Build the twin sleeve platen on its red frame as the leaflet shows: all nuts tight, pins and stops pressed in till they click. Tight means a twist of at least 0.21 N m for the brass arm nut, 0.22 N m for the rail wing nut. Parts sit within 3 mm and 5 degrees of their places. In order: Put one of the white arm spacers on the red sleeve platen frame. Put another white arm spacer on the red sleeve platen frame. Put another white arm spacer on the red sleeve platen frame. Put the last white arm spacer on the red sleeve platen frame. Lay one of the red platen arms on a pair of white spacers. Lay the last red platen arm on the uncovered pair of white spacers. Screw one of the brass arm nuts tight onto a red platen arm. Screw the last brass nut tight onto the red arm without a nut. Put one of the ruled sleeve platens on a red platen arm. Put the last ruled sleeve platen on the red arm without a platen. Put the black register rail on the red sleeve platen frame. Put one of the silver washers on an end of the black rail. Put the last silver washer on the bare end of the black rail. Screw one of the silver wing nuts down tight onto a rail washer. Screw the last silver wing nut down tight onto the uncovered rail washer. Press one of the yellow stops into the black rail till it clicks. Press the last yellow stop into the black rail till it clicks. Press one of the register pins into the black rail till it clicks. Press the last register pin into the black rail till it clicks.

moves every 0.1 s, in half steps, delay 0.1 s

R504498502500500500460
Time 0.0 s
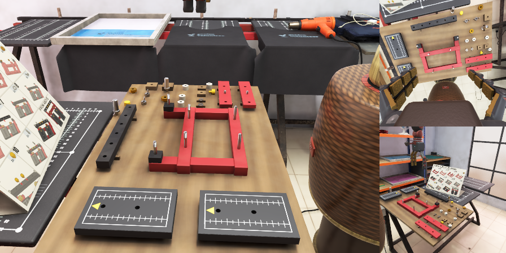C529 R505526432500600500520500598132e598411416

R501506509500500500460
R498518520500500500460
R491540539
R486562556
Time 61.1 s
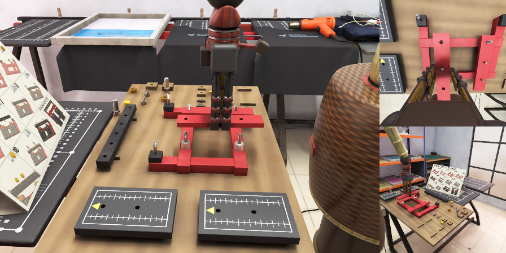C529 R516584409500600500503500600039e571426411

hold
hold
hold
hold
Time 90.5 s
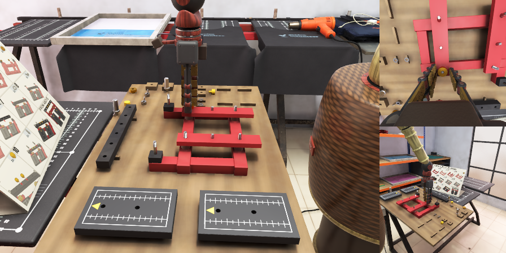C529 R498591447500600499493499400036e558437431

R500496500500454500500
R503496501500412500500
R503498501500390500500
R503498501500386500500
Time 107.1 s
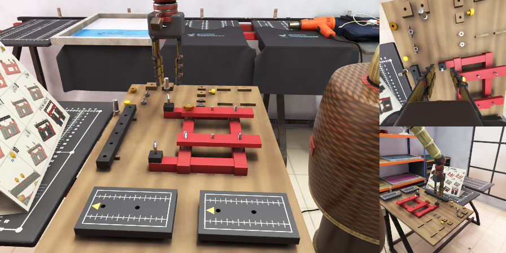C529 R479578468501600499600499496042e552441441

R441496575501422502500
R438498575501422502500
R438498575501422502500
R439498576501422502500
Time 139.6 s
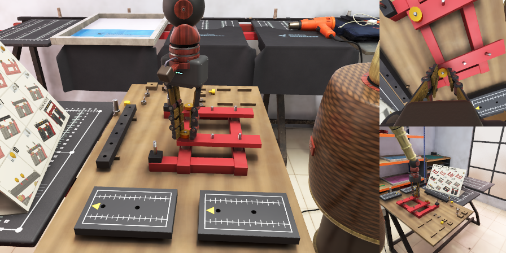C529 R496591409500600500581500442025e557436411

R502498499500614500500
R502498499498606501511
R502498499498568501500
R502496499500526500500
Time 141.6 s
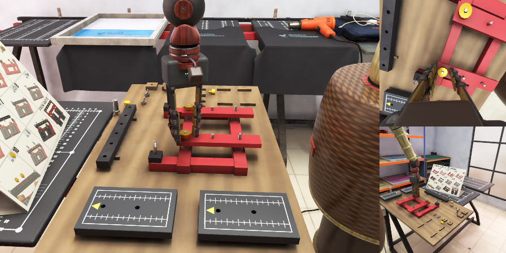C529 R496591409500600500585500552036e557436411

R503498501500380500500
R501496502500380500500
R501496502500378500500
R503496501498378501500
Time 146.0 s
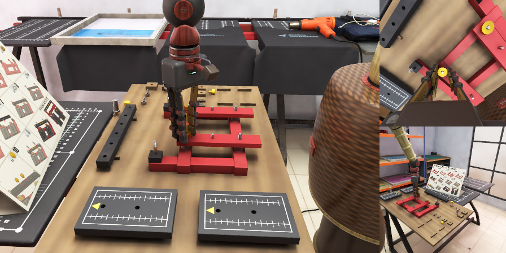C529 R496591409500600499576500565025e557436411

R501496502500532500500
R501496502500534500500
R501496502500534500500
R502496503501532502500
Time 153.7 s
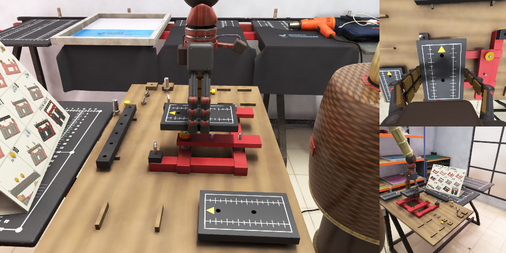C529 R508582415500600499505501600110e569428414

R564496597
R564496597
R560500595
R552506586
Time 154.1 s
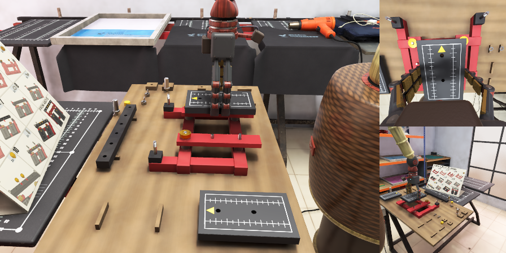C529 R520582435499600499505501600110e576426423

R544514569
R528520544
R517522523
R505514508
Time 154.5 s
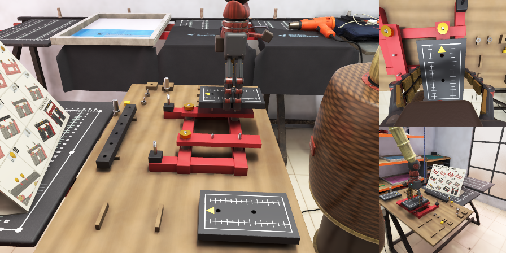C529 R527587445500600499505501600110e576427428

hold
hold
hold
R503502501
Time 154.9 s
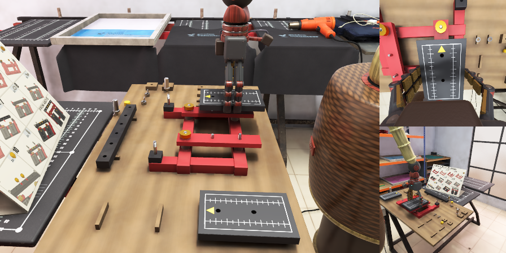C529 R527588445500600500505500600110e575428429

R501510502
R500514500501500502500
R500510500
R503508501
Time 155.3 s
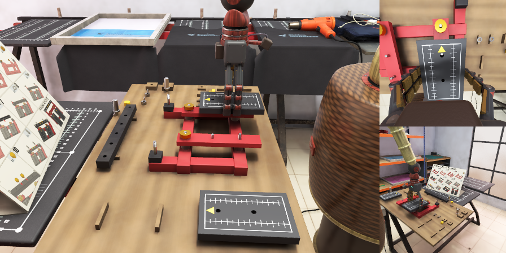C529 R526591445500600500505500600110e573430429

R503508501
hold
hold
hold
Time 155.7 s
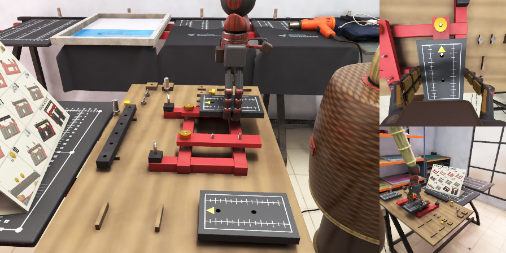C529 R527592445499600500505500600110e572430430

hold
hold
R500498500
hold
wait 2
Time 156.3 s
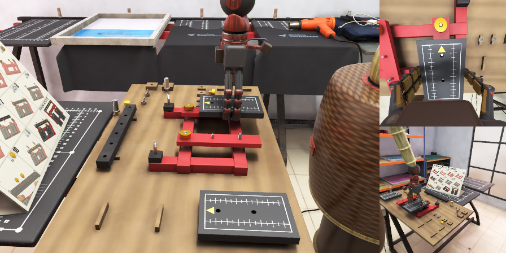C529 R526593445499600500505500600110e572431430

hold
R503502501
R503510501500500500510
hold
hold
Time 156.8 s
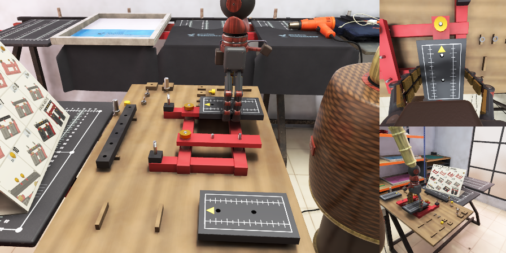C529 R526594445500600500505500600110e571432430

hold
hold
hold
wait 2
R503480501
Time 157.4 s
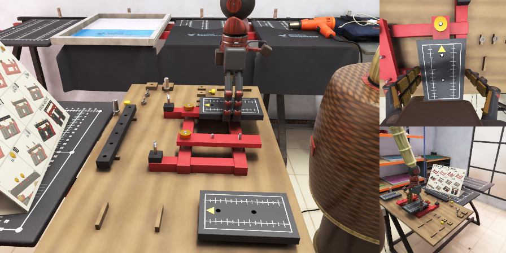C529 R526594445499600500505500600120e571432430

R501460497500500500507
R500442481
R501440457
R501456423
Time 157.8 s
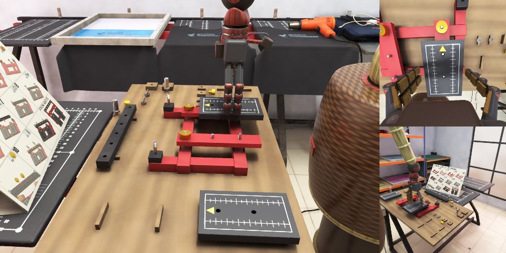C529 R526586443499600501505500600120e578426425

R497478398
R498494385
R497498383497500499500
R500500384
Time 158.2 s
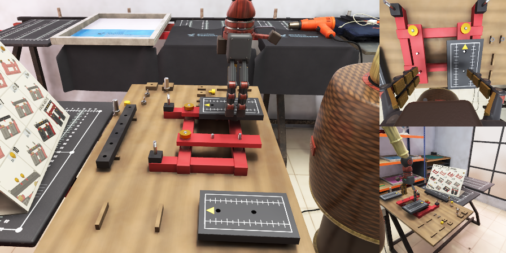C529 R526582422499600502505498600127e580424415

R501498386
R501498386
R500498384
R500500384
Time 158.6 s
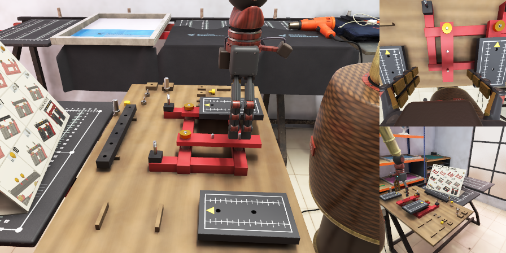C529 R525582397499600502505498600127e580424404

R500498384
R500498384
R498502385
R499514390
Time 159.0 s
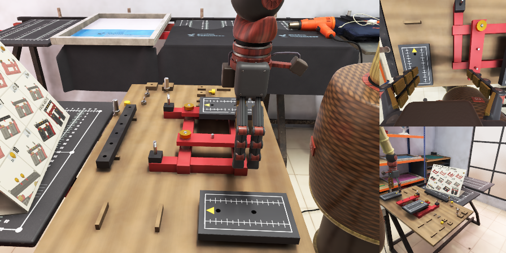C529 R525582373499600502505498600127e578426393

R500530398
R500550429
R501562464
R502556489
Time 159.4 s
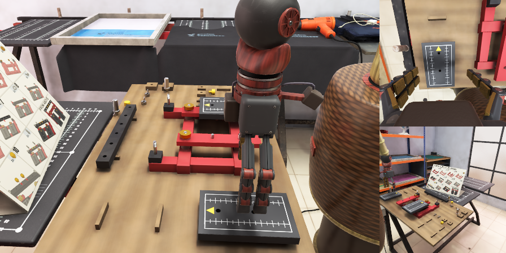C529 R524590355500600502505498600127e571433382

R503540498
R503518501
R504506502
hold
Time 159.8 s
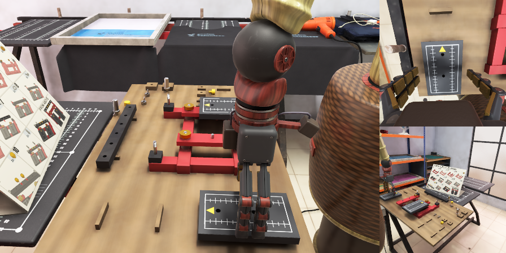C529 R524597354500600500505500600127e568437380

hold
hold
R501504502
R504512502
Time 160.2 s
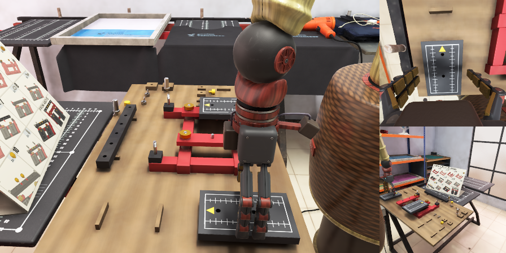C529 R524598354500600500505500600127e567437380

R504520502
R504522502500500500474
R504518502
R501512502
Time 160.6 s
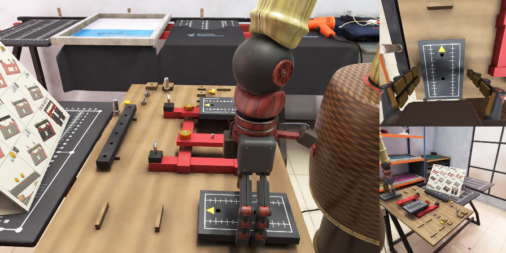C529 R525603354500600500505500600127e565440379

R500504500
hold
hold
hold
hold
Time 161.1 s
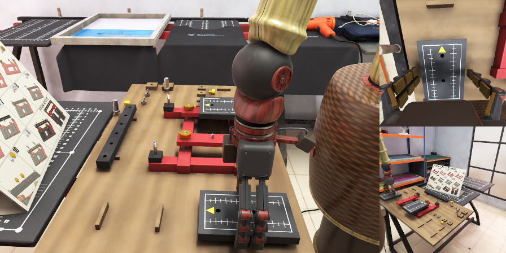C529 R525604354500600500505500600127e564441378

hold
hold
hold
hold
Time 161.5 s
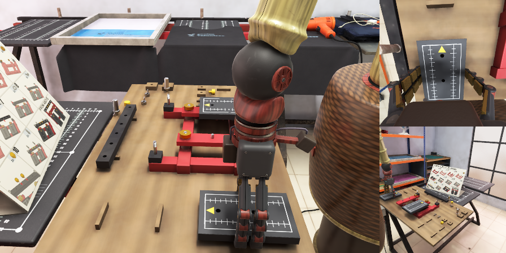C529 R525604354500600500505500600110e564441378

hold
hold
R501480502
R502460503
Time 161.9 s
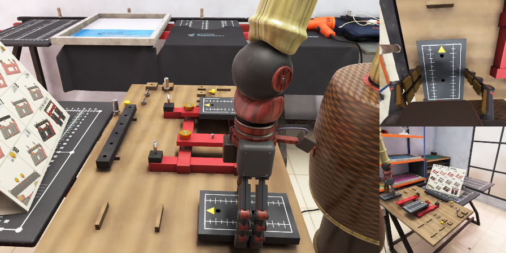C529 R525604354500600500505500600110e565440379

R500430504
R503410512
R502412541
R502430574
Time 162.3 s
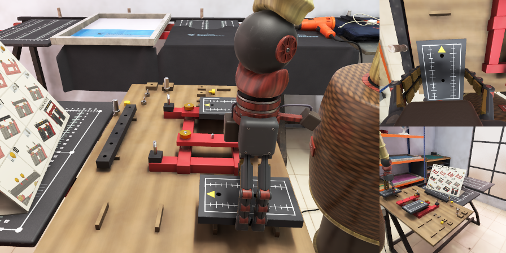C529 R525589356499600500505500600110e574430386

R501458599
R500478609
R501492613
R503496614
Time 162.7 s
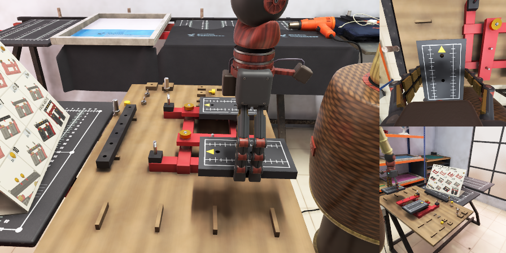C529 R525582376500600499505501600110e578425398

R505498613
R505502608
R503508595
R503514579
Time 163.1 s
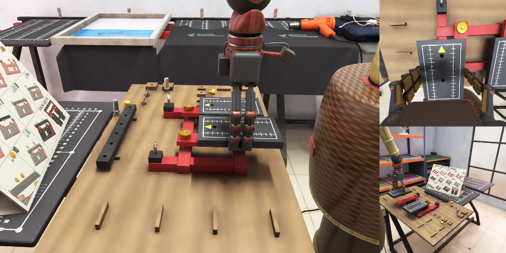C529 R525583399500600499505501600110e578425408

R502520551
R500522526
R501514509
hold
